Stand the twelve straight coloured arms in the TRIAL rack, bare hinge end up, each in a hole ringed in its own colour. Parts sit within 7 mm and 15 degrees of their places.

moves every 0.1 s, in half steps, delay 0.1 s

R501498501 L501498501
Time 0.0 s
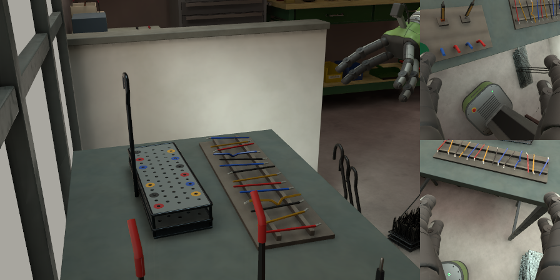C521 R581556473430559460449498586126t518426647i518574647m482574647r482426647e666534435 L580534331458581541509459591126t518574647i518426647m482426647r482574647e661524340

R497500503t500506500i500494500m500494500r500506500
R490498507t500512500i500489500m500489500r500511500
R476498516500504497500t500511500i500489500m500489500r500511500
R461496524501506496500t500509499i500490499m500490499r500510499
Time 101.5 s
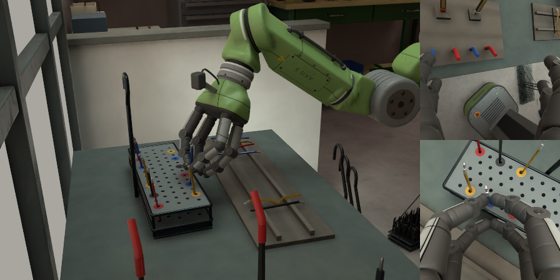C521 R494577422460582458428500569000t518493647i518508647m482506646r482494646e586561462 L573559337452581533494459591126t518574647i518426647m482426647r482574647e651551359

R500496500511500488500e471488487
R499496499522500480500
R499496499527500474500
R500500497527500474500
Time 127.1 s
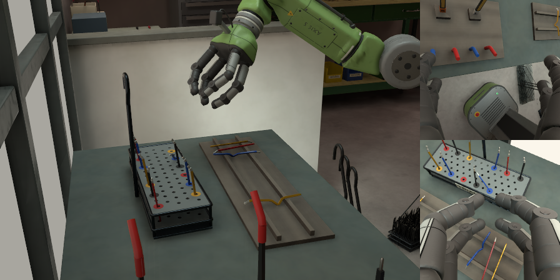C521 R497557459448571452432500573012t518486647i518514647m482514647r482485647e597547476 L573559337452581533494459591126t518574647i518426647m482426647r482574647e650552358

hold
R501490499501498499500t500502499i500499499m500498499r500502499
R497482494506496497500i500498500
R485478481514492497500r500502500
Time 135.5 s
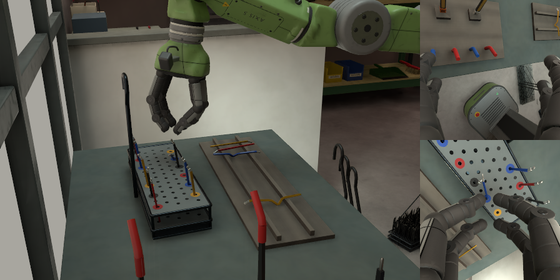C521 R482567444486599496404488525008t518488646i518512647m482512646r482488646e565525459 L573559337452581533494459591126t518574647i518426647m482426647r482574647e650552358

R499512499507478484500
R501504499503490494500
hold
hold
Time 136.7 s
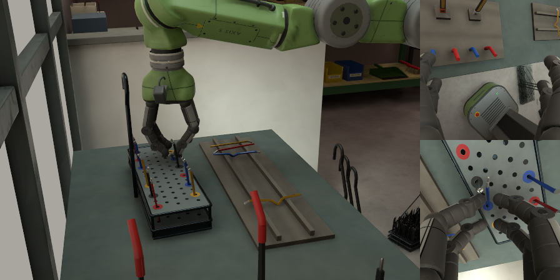C521 R481577444500600500400500508008t518488646i518512647m482512646r482488646e557522458 L573559337452581533494459591126t518574647i518426647m482426647r482574647e650552358

R503504500
hold
hold
hold
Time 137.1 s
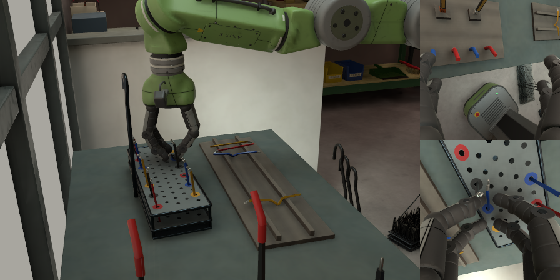C521 R481579444500600500400500508008t518488646i518512647m482512646r482488646e557523458 L573559337452581533494459591126t518574647i518426647m482426647r482574647e650552358

R506498500t500505500i500495500m500496500r500504500
hold
Rt500505500i500495500m500496500r500505500
Rt500499500i500495500m500495500r500505500
R503496500t500499500i500499500r500504500
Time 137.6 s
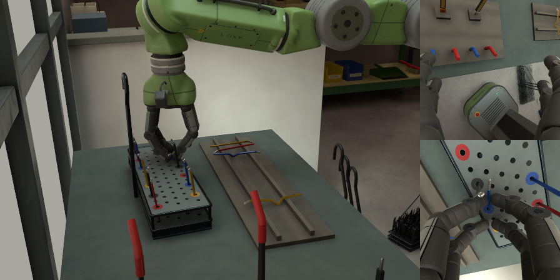C521 R481579444500600500400500508001t518491647i518508647m482509646r482492646e557523458 L573559337452581533494459591126t518574647i518426647m482426647r482574647e650552358

R501496499t500504498i500495497m500497498r500503498
R503494497
R503492494i500495498m500497498r500503498
R504490493t500505499i500496499
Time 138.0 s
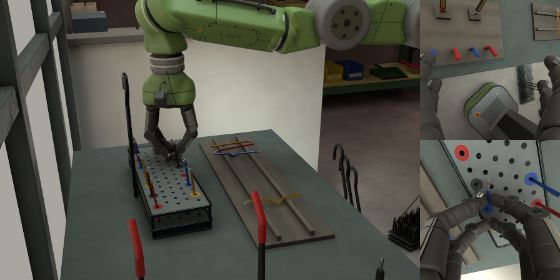C521 R481579444500600500400500508000t518491647i518507646m482507646r482493646e557523458 L573559337452581533494459591126t518574647i518426647m482426647r482574647e650552358

R503488491
R504488493i500495498
hold
hold
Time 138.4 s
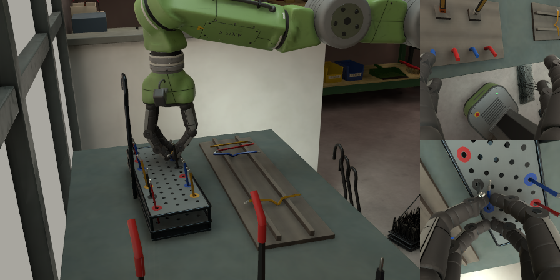C521 R481578443500600500400500507000t518492647i518507647m482507646r482493646e557522457 L573559337452581533494459591126t518574647i518426647m482426647r482574647e650552358

hold
Rt500502499i500496498m500498499
Rt500501500i500499500m500499500r500501500
Rt500499500i500501500m500501500r500499500
Rt500499500i500502500r500499500
Rt500498500i500502500m500502500r500498500
Rt500497500i500503500m500503500r500497500
Rt500496500i500504500m500504500r500497500
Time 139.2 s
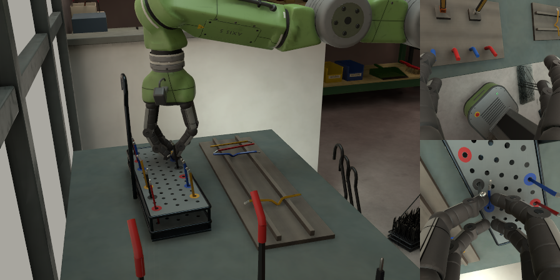C521 R481577443500600500400500508002t518491647i518509647m482508646r482492646e557522457 L573559337452581533494459591126t518574647i518426647m482426647r482574647e650552358

Rm500502500
Rm500502500r500498500
hold
R503498500
R503502503m500500501
R503506503
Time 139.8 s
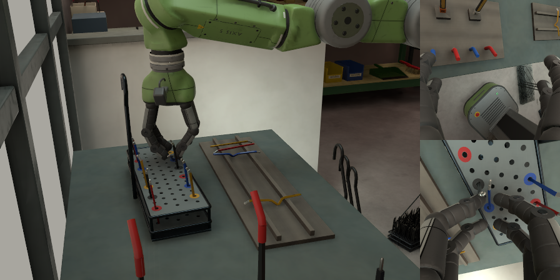C521 R481577443500600500400500508009t518488647i518512647m482512646r482488646e557522457 L573559337452581533494459591126t518574647i518426647m482426647r482574647e650552358

R504506504t500500499
hold
R504500501
hold
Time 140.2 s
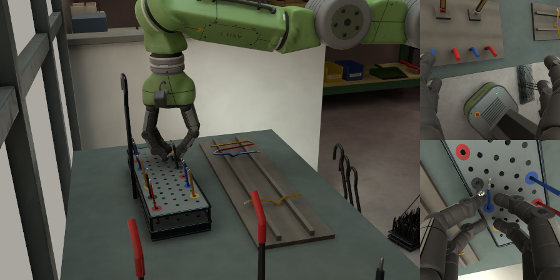C521 R481579443500600500400500508009t518488646i518512647m482512647r482488646e557523457 L573559337452581533494459591126t518574647i518426647m482426647r482574647e650552358

Rt500504501i500494500m500494500r500504501
hold
Rt500505500i500494499m500494499r500505500
Rt500502499i500497499m500498499r500502499
R503498500t500504498i500495498m500496498r500504498
Rm500496498r500504498
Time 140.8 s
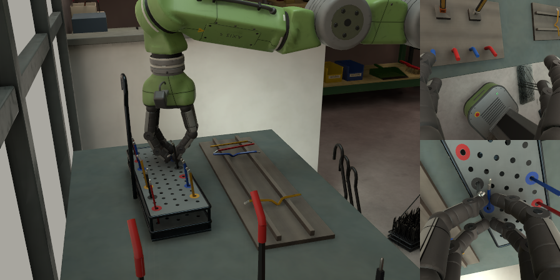C521 R481579443500600500400500508001t518491647i518508647m482506647r482492647e557523457 L573559337452581533494459591126t518574647i518426647m482426647r482574647e650552358

R503498497i500495498
R504498496m500496499
R503496494
R503494494
R503492494
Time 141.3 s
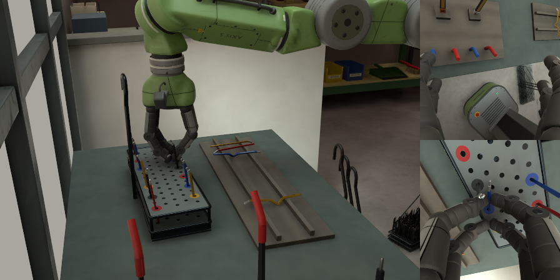C521 R481579443500600500400500508000t518492647i518507647m482506646r482493646e557522457 L573559337452581533494459591126t518574647i518426647m482426647r482574647e650552358

R504492493
R503490491
R503490494
R501492496
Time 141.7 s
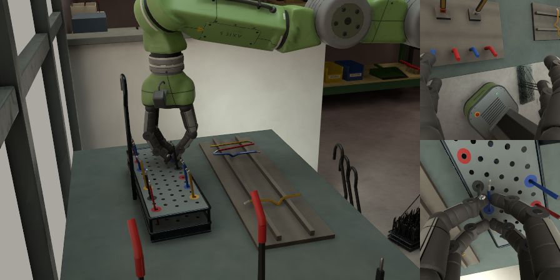C521 R481578441500600500400500508000t518492647i518507647m482506647r482493646e557522456 L573559337452581533494459591126t518574647i518426647m482426647r482574647e650552358

hold
hold
hold
R504496501493500502500
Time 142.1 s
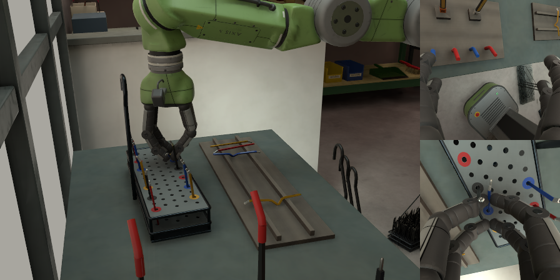C521 R480577441500600500400500508000t518492647i518507647m482506647r482493646e556521456 L573559337452581533494459591126t518574647i518426647m482426647r482574647e650552358

R504494501484502502500
R504492504477504501500
R503488506475504501500
R503488506470504500500
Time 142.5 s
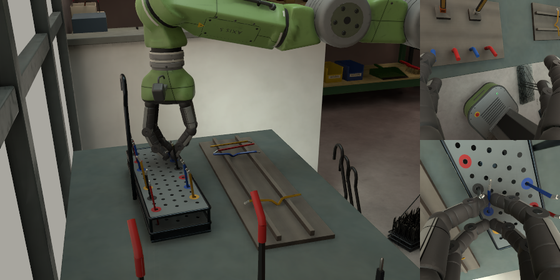C521 R481577441499600491400500509000t518492647i518507647m482506647r482493646e557522459 L573559337452581533494459591126t518574647i518426647m482426647r482574647e650552358

R502488504466504501500
R502486507462504503500
R503484508461502504500
R503480511461500507500e510518539
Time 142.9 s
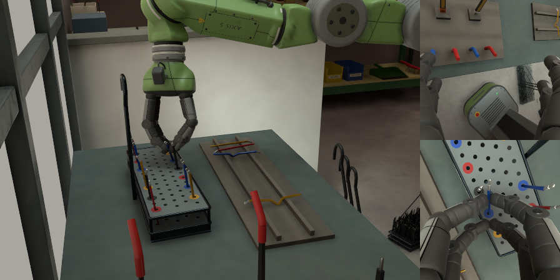C521 R480575441499596472401502511000t518492647i518507647m482506647r482493646e559523466 L573559337452581533494459591126t518574647i518426647m482426647r482574647e650552358

R505480513461500507500e510520536
R506478511463498507500e510518534
R507476510468500508500
R507480507476514508500
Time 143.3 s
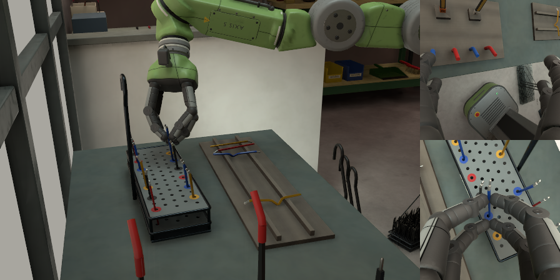C521 R480570443494583444401501511000t518492647i518507647m482506647r482493646e561527474 L573559337452581533494459591126t518574647i518426647m482426647r482574647e650552358

R509486505486528506500
R510488501492536506500
R511488500495538506500
R511490500493538504500
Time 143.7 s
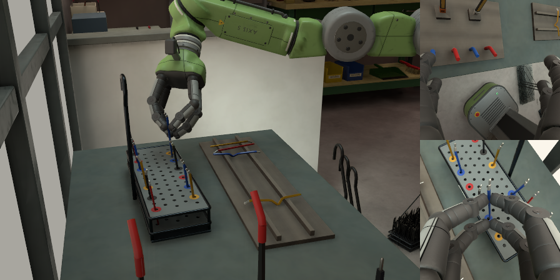C521 R481567444480575437404498527000t518492647i518507647m482506647r482493646e569533476 L573559337452581533494459591126t518574647i518426647m482426647r482574647e650552358

R508492500493536504500
R507494501493536504500
R507494498493536504500
R507494498493538504500
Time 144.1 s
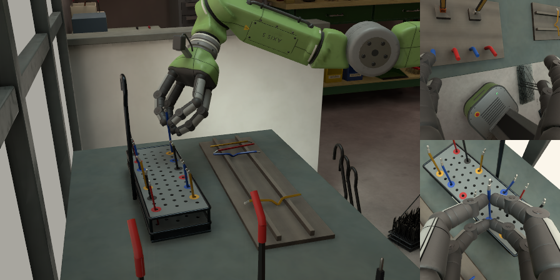C521 R482566444462571441414496551000t518492647i518507647m482506647r482493646e580540474 L573559337452581533494459591126t518574647i518426647m482426647r482574647e650552358

R508494497495538506500
R508496497496538504500
R507498498495538506500
R506498497493536504500
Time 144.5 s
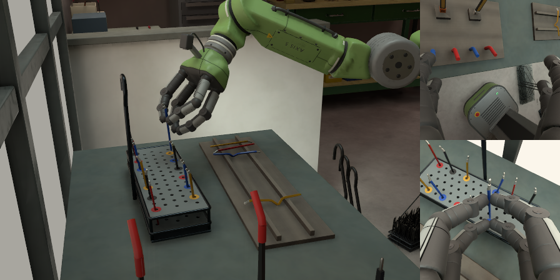C521 R482565444445567451431497573000t518492647i518507647m482506647r482493646e591546471 L573559337452581533494459591126t518574647i518426647m482426647r482574647e650552358

R506498497493536504500
R504498496495538506500
R506498497495536506500
R506498497496528504500
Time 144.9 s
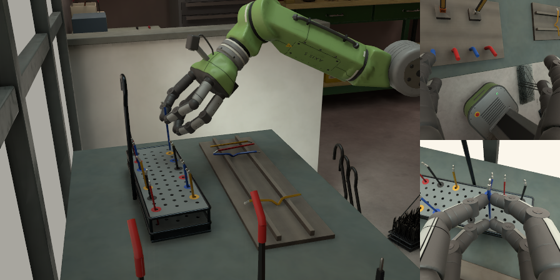C521 R482565443432564464453498588000t518492647i518507647m482506647r482493646e599549469 L573559337452581533494459591126t518574647i518426647m482426647r482574647e650552358

R503498497497520503500
R501498499499512501500
R503500500
hold
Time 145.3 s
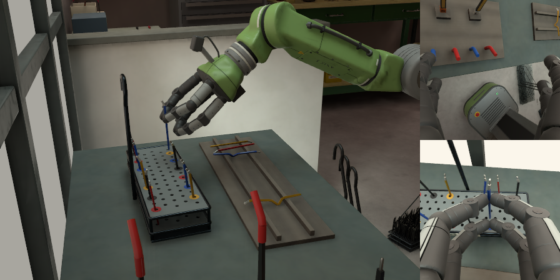C521 R483564443426561474466500594000t518492647i518507647m482506647r482493646e602550467 L573559337452581533494459591126t518574647i518426647m482426647r482574647e650552358

hold
R509506503
R516514504501498501500
R514520502
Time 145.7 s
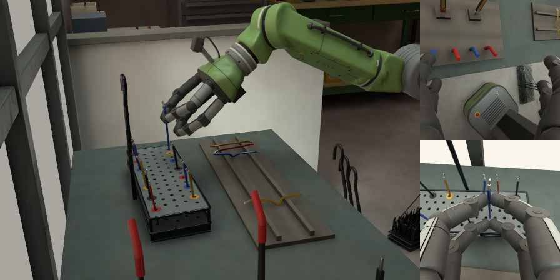C521 R483565443425561475468500595000t518492647i518507647m482506647r482493646e603551467 L573559337452581533494459591126t518574647i518426647m482426647r482574647e650552358

R509520503
R504518501
R503518503
R503520500
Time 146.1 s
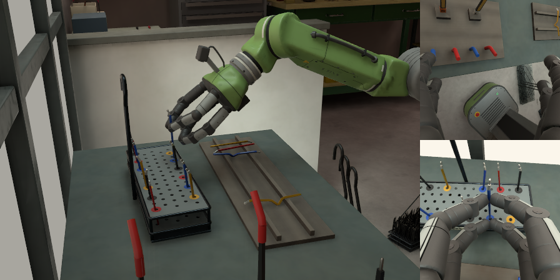C521 R485569444425561474467499594000t518492647i518507647m482506647r482493646e606552467 L573559337452581533494459591126t518574647i518426647m482426647r482574647e650552358

R503522500
R507518501503500494500
R510512504505502486500
R509502503506502481500
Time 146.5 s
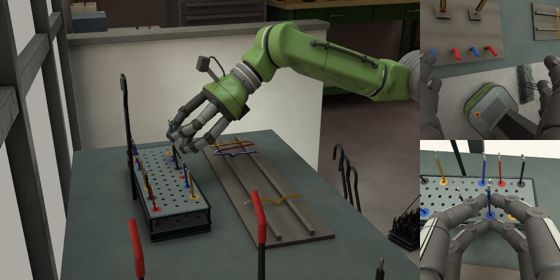C521 R485574444426562475467499594000t518492647i518507647m482506647r482493646e606553468 L573559337452581533494459591126t518574647i518426647m482426647r482574647e650552358

R504496501506500481500
R503496500504500487500
hold
hold
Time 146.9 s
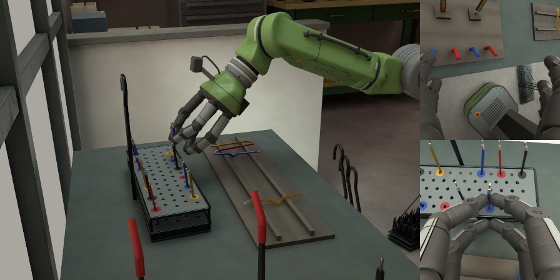C521 R486575444434571478467499594000t518492647i518507647m482506647r482493646e602550467 L573559337452581533494459591126t518574647i518426647m482426647r482574647e650552358

Rt500503499i500494497
R503498503
R503502503501498496500
R503508503504498490500
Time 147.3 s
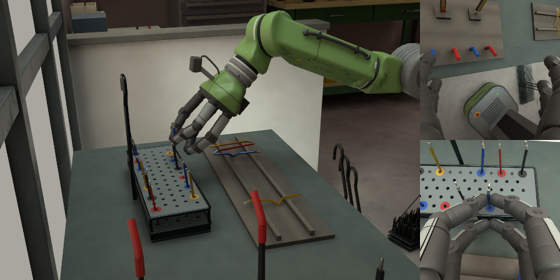C521 R486575444434572478467499595000t518492647i518507646m482506647r482493646e602550467 L573559337452581533494459591126t518574647i518426647m482426647r482574647e650552358

R500508500508500480500
R499506499510500471500
R493500496512500467500
R489498495510500469500t500502499i500497499m500497499r500503499
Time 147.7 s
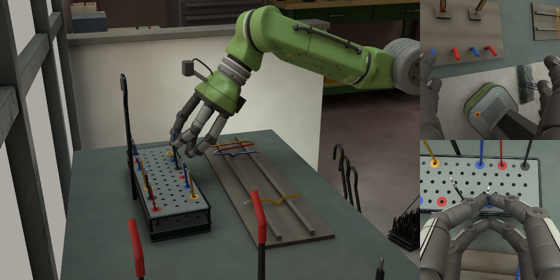C521 R486577444444581481467499594000t518491647i518507646m482506647r482493646e595546466 L573559337452581533494459591126t518574647i518426647m482426647r482574647e650552358

R491498497508500480500t500501500i500499500m500499500r500501500
R500498500t500499500i500501500m500501500r500499500
Rt500499500i500501500m500501500r500499500
Rt500498500i500502500m500502500r500498500
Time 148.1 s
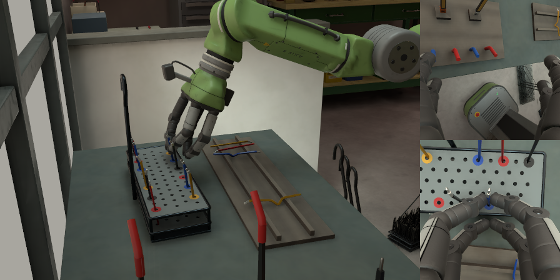C521 R484577444457589486466499594001t518491647i518508647m482506647r482492647e586540464 L572559337452581533494459591126t518574647i518426647m482426647r482574647e650552358

Rt500497500i500502500m500503500r500497500
Rt500495500i500505500m500507500r500495500
Rt500497500i500505500
hold
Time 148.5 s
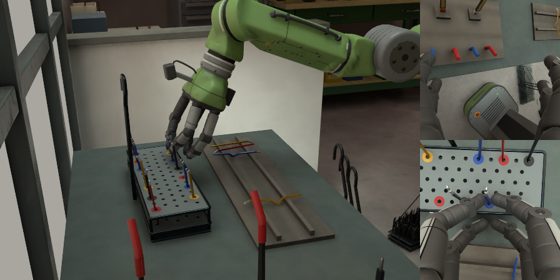C521 R485577444457589486466499594007t518487647i518510647m482509647r482489647e586540464 L573559337452581533494459591126t518574647i518426647m482426647r482574647e650552358

hold
R509492505501494501500
R517486511506486503500
R529480522513476507500
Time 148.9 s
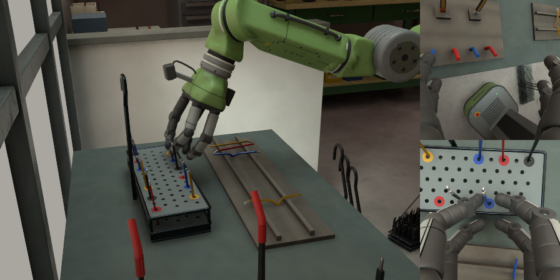C521 R485577444457589486465498594012t518486647i518514647m482514647r482486647e587540464 L573559337452581533494459591126t518574647i518426647m482426647r482574647e650552358

R538480533519462509500t500502500i500499500m500499500r500501500e533518512 Le499496499
R540480543532438516500t500505498i500495498m500495498r500505498e534526516 Le500494500
R537482551543416521500t500502500i500498500m500498500r500502500
R533486553550404525500
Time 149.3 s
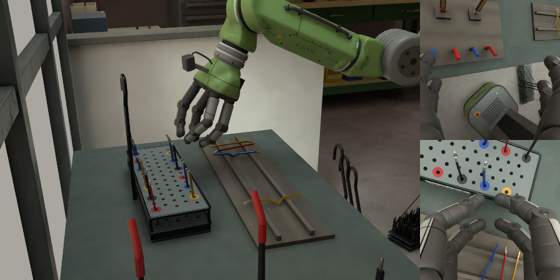C521 R491573450454588485442483579009t518488647i518513646m482513647r482487646e593543467 L573559337452581533494459591126t518574647i518426647m482426647r482574647e650552358

R530488553553402525500
R528490549556404525500
R528490546557406526500
R527492544559406528500
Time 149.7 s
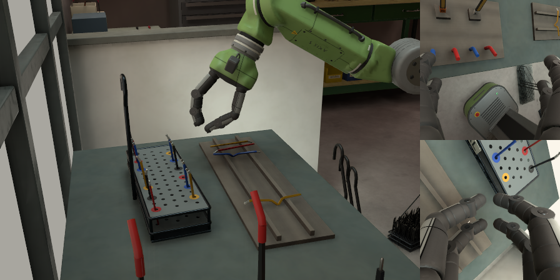C521 R497571460449585484415454525008t518488647i518512647m482512647r482488647e600548470 L573559337452581533494459591126t518574647i518426647m482426647r482574647e650552358

R527494542560406526500
R527498539563408526500
R529504536565408528500
R531510532565408528500
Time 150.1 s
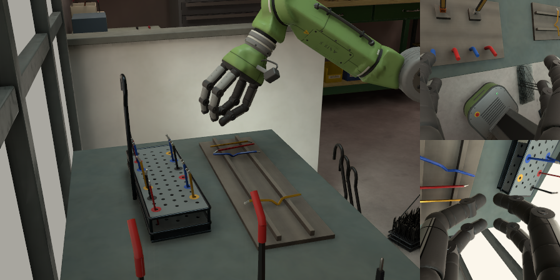C521 R502570469443581483440445441008t518488647i518512647m482512647r482488647e606554472 L573559337452581533494459591126t518574647i518426647m482426647r482574647e650552358

R531516529565412528500
R529524522565418528500
R526530516559426525500
R517528508544444520500
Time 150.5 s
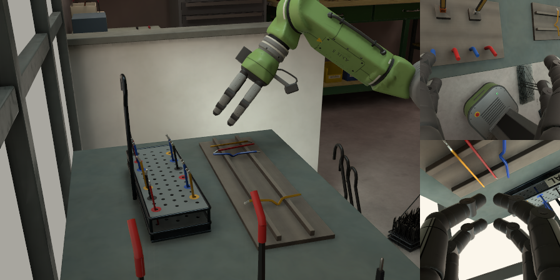C521 R508573475438577482499476403008t518488647i518512647m482512647r482488647e614560472 L573559337452581533494459591126t518574647i518426647m482426647r482574647e650552358

R507520501527466512500
R504510498514484505500
hold
hold
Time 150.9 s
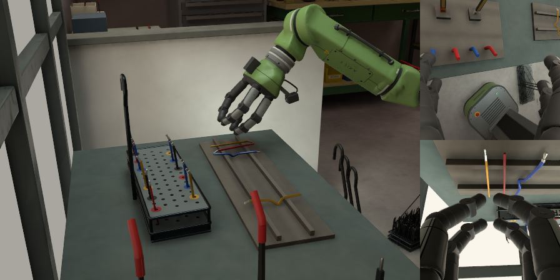C521 R510577476436575481528499404008t518488647i518512647m482512647r482488647e618563471 L573559337452581533494459591126t518574647i518426647m482426647r482574647e650552358

hold
R502512504
R499526507
R500530506
